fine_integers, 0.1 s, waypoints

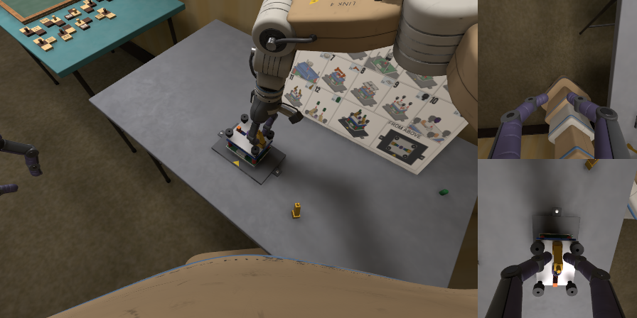R 437 -93 121, -4 3 -100, -72 70 5, 17, tips 0 -17 145, 0 17 146. L 308 398 218, 0 0 -100, 68 -73 0, 29, tips 0 23 146, 0 -22 146. Base. Head -5 60. Camera 87 -3 619, 50 -4 -87, -8 -100 0
43747,-9293,12072,12130,-28716,-685,1688,0,-1676,14524,0,1673,14609,30766,39838,21832,29256,11443,42,2866,0,2303,14624,0,-2223,14646,0,0,0,-848,10455

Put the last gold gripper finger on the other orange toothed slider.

43801,-9269,12836,12111,-28660,-756,2371,0,-2176,14624,0,2072,14709,30775,39804,21837,29267,11448,49,2909,0,2310,14623,0,-2202,14643,-2,-7,-1,-912,10455
